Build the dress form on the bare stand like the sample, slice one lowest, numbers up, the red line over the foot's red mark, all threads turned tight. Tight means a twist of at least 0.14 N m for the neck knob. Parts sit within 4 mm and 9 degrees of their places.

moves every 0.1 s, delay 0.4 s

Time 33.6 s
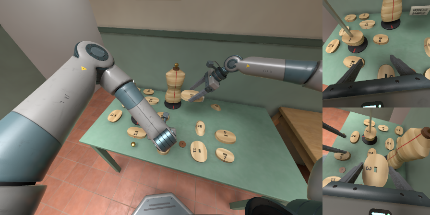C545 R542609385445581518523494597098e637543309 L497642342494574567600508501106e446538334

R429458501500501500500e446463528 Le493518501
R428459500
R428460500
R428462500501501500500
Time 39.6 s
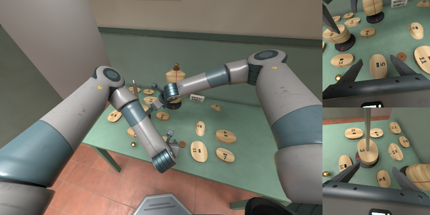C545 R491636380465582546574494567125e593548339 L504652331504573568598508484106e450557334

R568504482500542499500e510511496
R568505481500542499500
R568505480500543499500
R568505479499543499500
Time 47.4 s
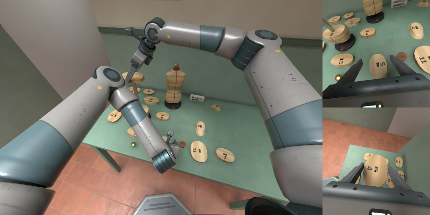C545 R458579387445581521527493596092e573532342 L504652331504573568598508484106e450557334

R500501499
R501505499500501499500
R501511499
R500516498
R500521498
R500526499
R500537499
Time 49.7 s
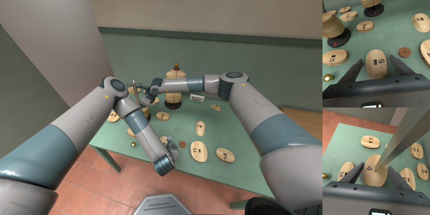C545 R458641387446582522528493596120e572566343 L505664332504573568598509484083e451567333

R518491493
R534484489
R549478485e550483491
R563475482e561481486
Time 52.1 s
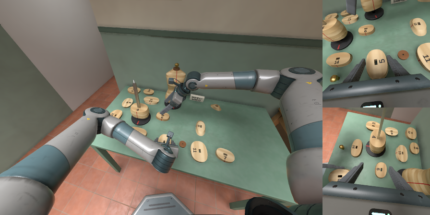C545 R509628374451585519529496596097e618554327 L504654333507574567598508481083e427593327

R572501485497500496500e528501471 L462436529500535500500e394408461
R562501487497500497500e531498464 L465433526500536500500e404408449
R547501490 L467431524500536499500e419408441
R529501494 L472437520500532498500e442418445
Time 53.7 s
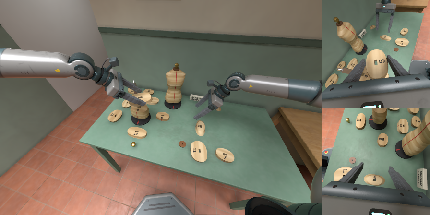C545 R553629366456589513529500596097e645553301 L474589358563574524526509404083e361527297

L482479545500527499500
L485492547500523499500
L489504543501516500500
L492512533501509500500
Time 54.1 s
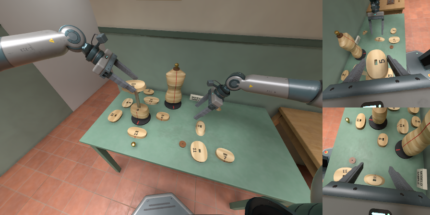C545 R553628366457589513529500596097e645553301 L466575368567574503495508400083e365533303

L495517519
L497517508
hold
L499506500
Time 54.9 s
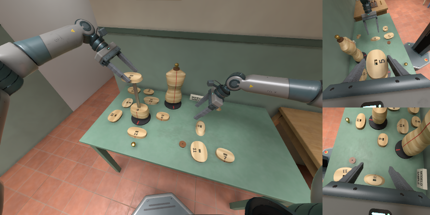C545 R553628366456589513529500596097e645553300 L461578385567573487472509404083e380539316

L502499499500500501500
L505500499
L505507498
L503514498e503505503
L500520498
L499523499
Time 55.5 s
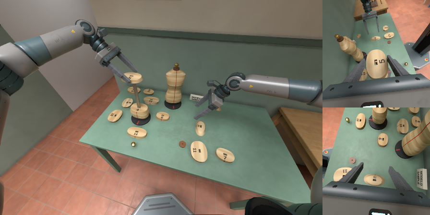C545 R553629366456589513529500596097e645553300 L462579385567573488473509404083e381539317

L499529499
L499539498
L500553498
L500565499
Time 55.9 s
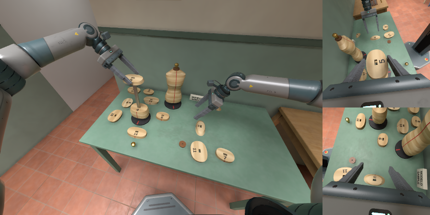C545 R553628366456589513529500596097e645553300 L463583385566574488473509404083e380541317

L500573499e504539504
L499576499e506538504
L499575498
L499570498
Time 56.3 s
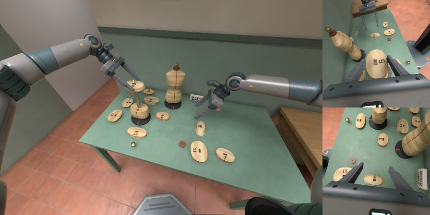C545 R553628366456589513529500596097e645553300 L463597385566574488473509404083e379550317

L500557498
L500542499
L500523499
L499511499500500500529
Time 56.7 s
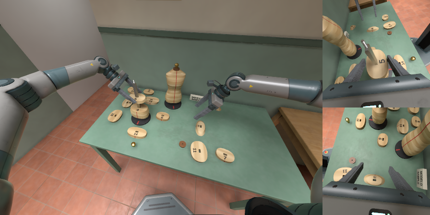C545 R553629366456589513529500596097e645553300 L463619385566574487472508404083e380559318

hold
hold
L500499499
R498499500 L499497499
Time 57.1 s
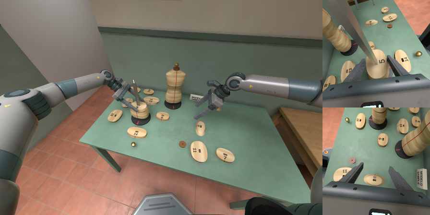C545 R553629366456589513529500596097e645553300 L463636385566574488473508404083e382569318

R492501502 L493491499
R483504506 L485484500500499500500
R468509512 L468475498500494501500
R454513518 L453470495500488502500
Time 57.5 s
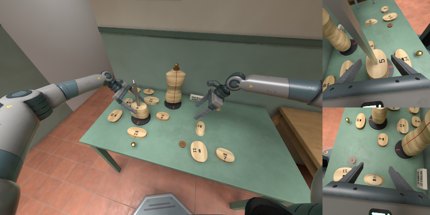C545 R553629366456589513529500596097e645553300 L463636385566574487472508404112e382569318

R442517523 L441473488499478505500e445473459
R436518526e448508551 L436482481498469506510e438471447
R433519527e444509549 L436490475498464507500
R433520528e438510548 L437495471497461506500
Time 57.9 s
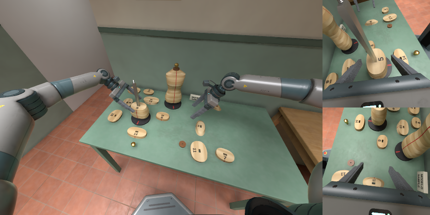C545 R545631369456589513529500596097e639554308 L455630385566574491478508403112e375565314

R434523527501500500500 L438498469496461506500
R436525527 L438501468495460505500
R442526525 L437502468495461505500
R451527521501500500500 L437503467494461505500e472484446
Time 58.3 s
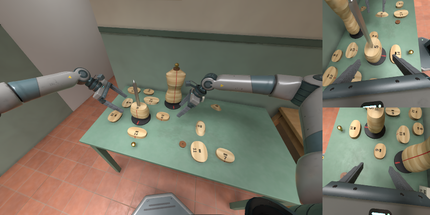C545 R525638378457589512528501596097e623557324 L434625379559579513514506401122e356555295

R467525514 L437503467493461504500
R483523507 L437503467493460504500
R496516502 L437504466493462503500
R501509500 L439504467494466503500
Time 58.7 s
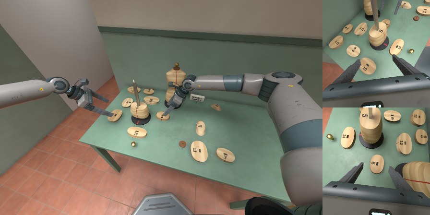C545 R505646387457589512528501596097e604562335 L413626369544584533556503417122e343549275

R501502500 L449504471495476502500
L461503478497486501500
L478501487498494500500
L490500493
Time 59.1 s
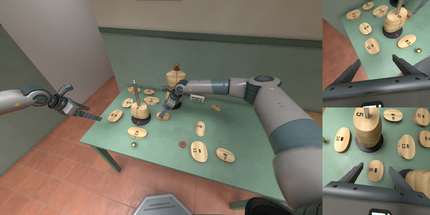C545 R500653389457589512528500596097e598567337 L392628359525588541585501448122e336549258

hold
hold
hold
hold
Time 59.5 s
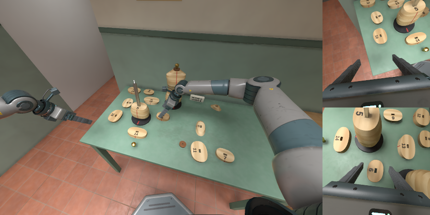C545 R500653390457589513528500596097e598567337 L382629353519589542591499459122e334551250

hold
hold
R502499499 L502498500
R503499499 L503498500
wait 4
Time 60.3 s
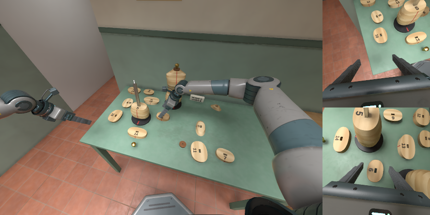C545 R500653389457589513528500596097e598567337 L382629353519589541591499459122e334551250

R500505499
R500512499
R500524499
R501531499
R501531499
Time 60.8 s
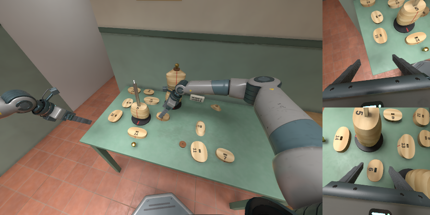C545 R501653389457589513528500596097e598567337 L383629353519589541591500459122e334551250

R501525499
R501515499
R501507499501500500477
hold
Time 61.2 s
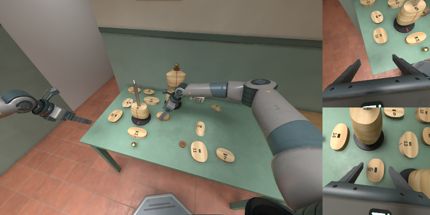C545 R501660390457589513528500596097e597571337 L383629353519589541591500459122e334551250

hold
hold
R501497499
R501490499500500500496
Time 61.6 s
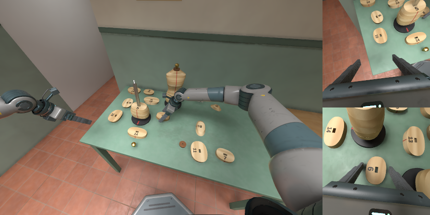C545 R501667389457589513528500596079e596575336 L383629353519589541591500459122e334551250

R500479499
R499460500
R497444500
R494431501e503462504
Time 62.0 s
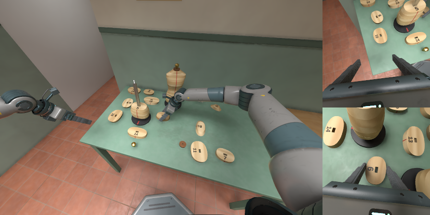C545 R501666389457589513528499596078e596575336 L383629353519589541591499459122e334551250

R490425502e498459505
R487423503e493457506
R486422504e491458505 Le501496503
R485422504e489461504
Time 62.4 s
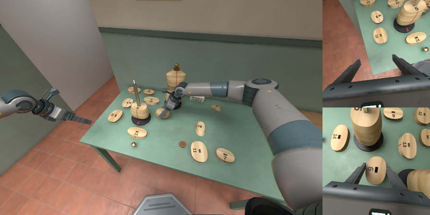C545 R500651390457589513528499596078e598566337 L382629353519589541591500459122e334551250

R484421504e485461504 L501498499
R483422504e483461503
R482423504e479461503
R479423503e476460502
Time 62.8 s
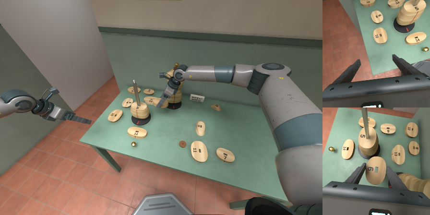C545 R495625391457589513528499596078e597552338 L383629353519589541591499459122e334550250

R476424501
R470427499
R464433496
R455447492
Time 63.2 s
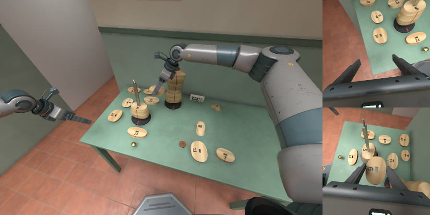C545 R489600393457589513528500596077e591538339 L382629353519589541591499459122e334550250

R448465487
R445485483
R448501483
R463513487
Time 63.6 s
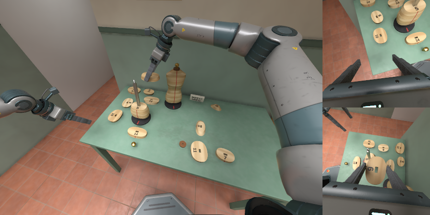C545 R478578393457589513528500596077e579526340 L382629353519589541591500459122e334550250

R479518492
R493515496
hold
hold
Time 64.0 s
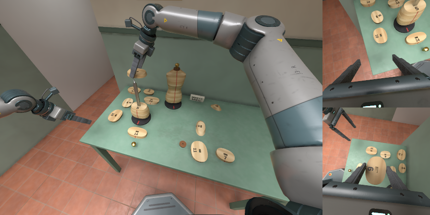C545 R461576388457590513528500596077e566524341 L383629353519589541591499459122e335550250

hold
hold
R502501499500499500500
R502504499
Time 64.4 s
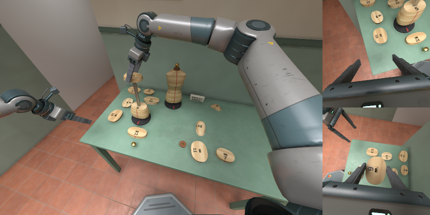C545 R458580387457589513528500596077e565526341 L383629353519589541591500459122e334550250

R503511499
R502517498
R502523498
R501528499
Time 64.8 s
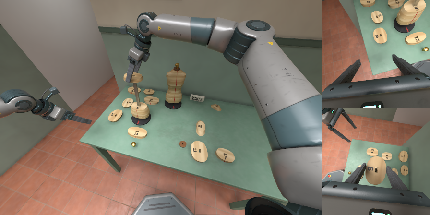C545 R459581387457589513527500596077e565526342 L383629353519589541591499459122e334550250

R501541499e501521504
R501555499e501529505
R501569499e500537506
R501577499e498544506
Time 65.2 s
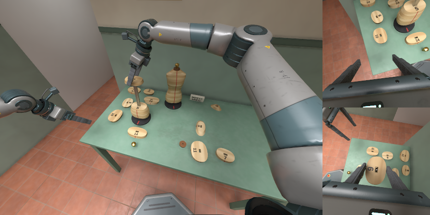C545 R459588387457589513527500596077e565530342 L383629353519589541591499459122e334550250

R502579499e497546505
R501576498500500501500e495547504
R501562498e496538502
R501546498
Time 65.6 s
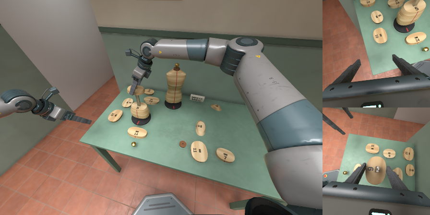C545 R459605387457589513527500596077e566537344 L383629353519589541591500459122e334550250

R501526499
R501511499500500500526
R501502499
hold
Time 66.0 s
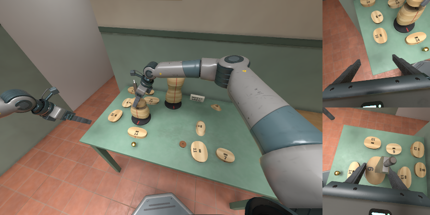C545 R459630387456589512527500596077e565553345 L383629353519589541591500459122e334550250

hold
R503499499 L501499499
R508495497 L500499499
R516490495 L499499498
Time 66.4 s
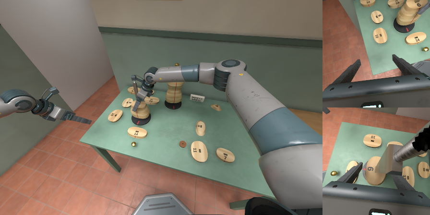C545 R459633387456589512527500596103e565555345 L383629353519589541591500459122e334550250

R529482490
R543477486500498500500
R555477480500492500500
R562482474500485500500
R566489470500479500500
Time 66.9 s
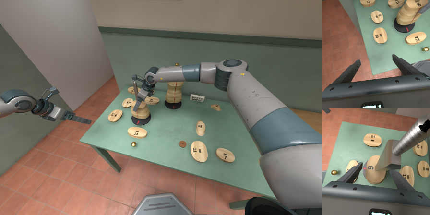C545 R461632386456589512527500596103e569553345 L382629353519589541591499459122e334550249

R567495467500475500500
R568502465499474500500e558510479
R567505464499474500488e555510478
R565508464499476500500e550509477
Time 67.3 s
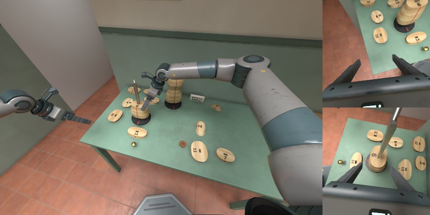C545 R478625380455589509518499598103e589550341 L382629353519589541591499459122e334550250

R560509467499479500500
R549507473499485499500
R535504481
R520502488
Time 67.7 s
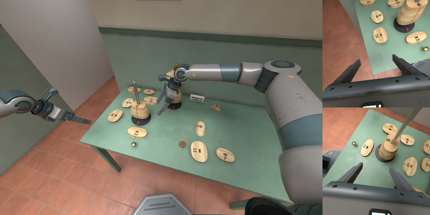C545 R497626371455589498494499600092e604553335 L382629353519589541591499459122e334550250

R510501494
hold
hold
R501500499
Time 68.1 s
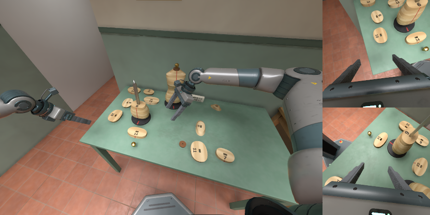C545 R514628361456589489474499597091e618555327 L382629353519589541591500459122e334550250

hold
hold
B500500499
B501503494
B504509483
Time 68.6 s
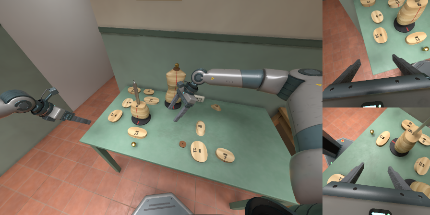C545 R516629360457589488474500597091e619555327 L382629353519589541591500459122e334550250

B507516470
B510523457
B512528447
B514533437
L500499499 B516537430
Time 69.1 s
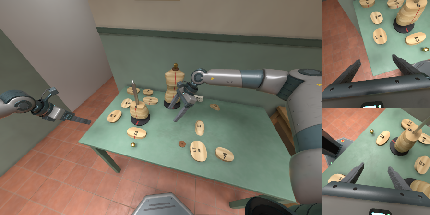C545 R516629361457589488474500597091e618555326 L382629353519589541591500459122e333550253

B518540423
B520541420
B520542418
B520541419
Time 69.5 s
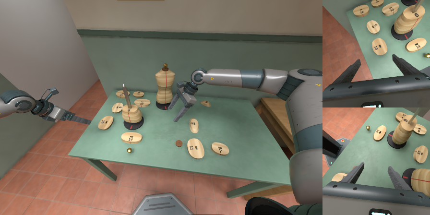C545 R516629361457589488474500597091e618555327 L382629353519589541591499459122e334550250

B518540422
B517537428
B515534435
B513529444
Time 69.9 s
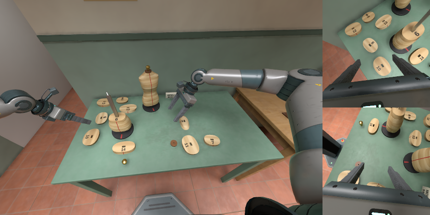C545 R516629361457589488474500597091e620555324 L382629353519589541591499459122e333550255

B510524454
B508517466
B505511478
hold
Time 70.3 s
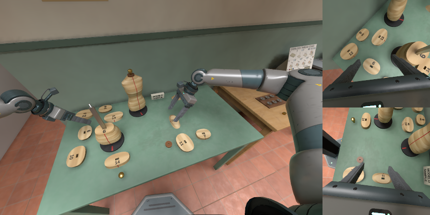C545 R516629360457589488474500597091e620555325 L382629353519589541591499459122e333550253

hold
hold
hold
hold
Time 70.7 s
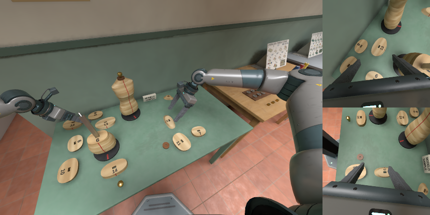C545 R516629360457589488474500597091e619555326 L382629353519589541591499459122e334550250

hold
hold
hold
R509502498 L499502507500498500500
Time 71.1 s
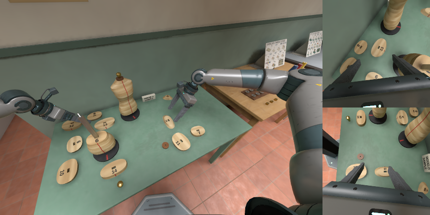C545 R516629360457589488474500597091e618555327 L382629353519589541591500459122e334550250

R518506496 L496506517500495500500
R535512494 L492513532500485500500
R549518492 L488517543500475501500
R561522490 L486521550500466501500
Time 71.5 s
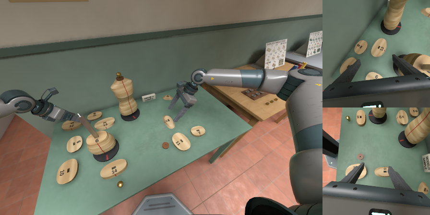C545 R516629360457589488474500597091e619555327 L382629353519589541591499459122e334550250

R567525488500499500500e542510462 L484521553500462501500e522500560
R569527487e539509461 L483523552501459500500e526502561
R568528487500499500500 L483524551501459501500
R562530488 L484528548501463501500
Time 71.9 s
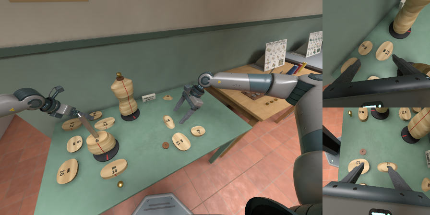C545 R530634358457589488474500597091e629558319 L378635366509589544598499481122e337550262

R553531490 L485531544501469501500
R536530493 L490531532501480501500
R519526496 L494527518501489501500
R507517498 L497518506
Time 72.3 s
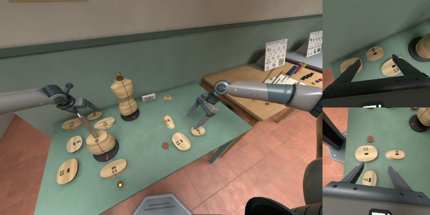C545 R551643354456589488473500596091e641561306 L372643383489590543597499525122e346551282

hold
L499502499
L500500499
hold
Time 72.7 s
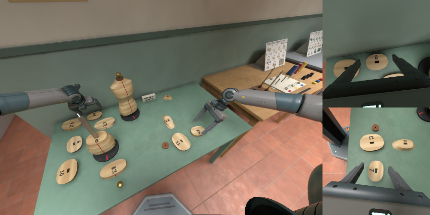C545 R560652353456589488473500596091e644564301 L370652391482590541591500542122e352556291

hold
hold
hold
R499499499 L499499499
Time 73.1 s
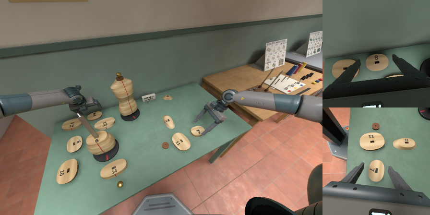C545 R561653353457589488473500596091e644565301 L370653391481589541591500542122e352557292

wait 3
R499505500
R499512501500499500500
R499523502
R499531502
